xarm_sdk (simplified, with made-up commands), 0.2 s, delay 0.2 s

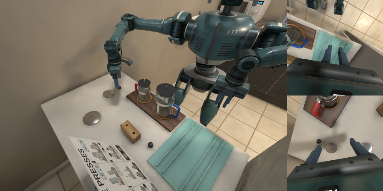R 435 -401 950, -1 1 -100, 82 57 0, 92. L 348 141 1000, -1 0 -100, 4 100 0, 22. Base. Camera 873 79 1424, -60 -41 -68, -56 83 0
right.set_servo_cartesian([434.9, -400.5, 949.8, -179.9, -0.6, 124.7])
right.set_gripper_position(709)
left.set_servo_cartesian([348.3, 140.7, 1000.4, -179.9, -0.3, 177.8])
left.set_gripper_position(170)
base.move(0.0, 0.0, 0.0)

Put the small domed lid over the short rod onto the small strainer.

right.set_servo_cartesian([450.1, -495.7, 883.3, -180.2, -0.2, 127.5])
left.set_servo_cartesian([348.6, 140.9, 1000.1, -179.9, -0.4, 177.8])
base.move(0.0, -0.3, 0.0)
